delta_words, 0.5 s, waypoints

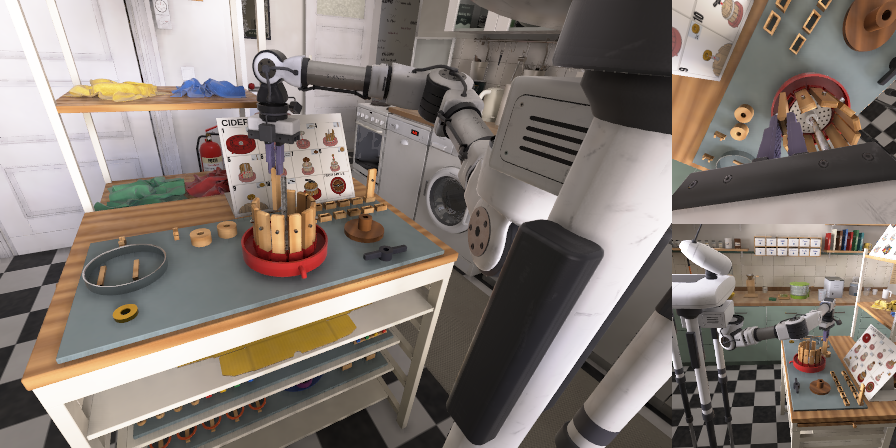R -133 273 744, 0 100 1, 96 1 -28, 10. Base. Camera 477, 3 49 87, 100 -5 0

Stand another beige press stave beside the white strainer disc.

R left 24 down 19 near 46 cw 17 close 10 B500500500
